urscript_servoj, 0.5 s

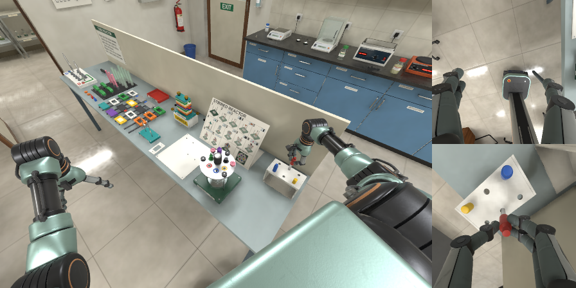R joints 5 54 62 55 -75 -7, 404 -647 196, 5 -3 -100, 96 -27 6, 10, tips 0 -14 145, 12 13 146, -12 13 147. L joints 39 -2 73 -2 -112 91, 603 217 322, 0 0 -100, 0 -100 0, 126, tips 0 75 145, 12 -74 147, -12 -74 147. Torso joints 933. Base. Head -29 47. Camera 124 -41 908, 59 -33 -74, -49 -87 0
servoj([0.0909, 0.9420, 1.0773, 0.9585, -1.3108, -0.1258]) # right
rq_move(234) # right
set_thumb([0.000, -0.014, 0.145]) # right
set_index([0.012, 0.013, 0.146]) # right
set_middle([-0.012, 0.013, 0.147]) # right
servoj([0.6814, -0.0427, 1.2751, -0.0332, -1.9508, 1.5850]) # left
rq_move(0) # left
set_thumb([0.000, 0.075, 0.145]) # left
set_index([0.012, -0.074, 0.147]) # left
set_middle([-0.012, -0.074, 0.147]) # left
set_torso([0.933])
set_base([0.000, 0.000, 0.0000])
set_head([-0.5089, 0.8274])

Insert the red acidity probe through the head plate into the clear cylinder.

servoj([-0.0406, 1.1650, 1.3937, 1.1678, -1.4109, 0.1120]) # right
rq_move(255) # right
set_thumb([0.000, -0.004, 0.141]) # right
set_index([0.012, 0.005, 0.143]) # right
set_middle([-0.012, 0.004, 0.144]) # right
servoj([0.6827, -0.0413, 1.2717, -0.0316, -1.9489, 1.5848]) # left
set_base([0.000, 0.000, -0.0002])
set_head([-0.5115, 0.8265])
